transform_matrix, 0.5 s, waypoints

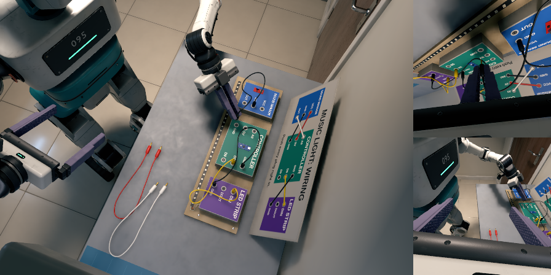R 315 -170 357, -15 86 -49, 99 15 -4, 128. L 536 197 111, 70 -14 -70, 19 98 -1, 10. Camera 732 -214 1071, -21 28 -94, 78 63 2
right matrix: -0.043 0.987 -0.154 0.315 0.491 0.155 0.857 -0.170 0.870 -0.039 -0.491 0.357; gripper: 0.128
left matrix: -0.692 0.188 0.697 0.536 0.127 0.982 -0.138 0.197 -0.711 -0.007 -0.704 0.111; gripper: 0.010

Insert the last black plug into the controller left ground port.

right matrix: -0.043 0.987 -0.154 0.315 0.491 0.155 0.857 -0.169 0.870 -0.039 -0.491 0.357
left matrix: -0.690 0.188 0.699 0.540 0.128 0.982 -0.138 0.198 -0.713 -0.005 -0.702 0.092; gripper: 0.000
